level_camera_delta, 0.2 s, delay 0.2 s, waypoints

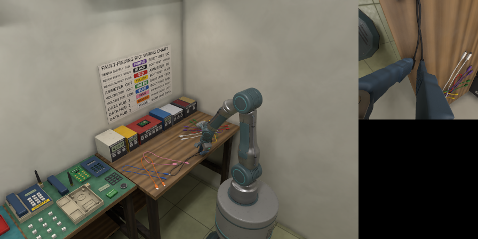R 134 1048 1359, -14 91 39, -31 -41 86, 14. Base. Camera 1087, -1 51 86, 100 1 0

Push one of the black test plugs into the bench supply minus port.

R499522502500496500499 B499500500
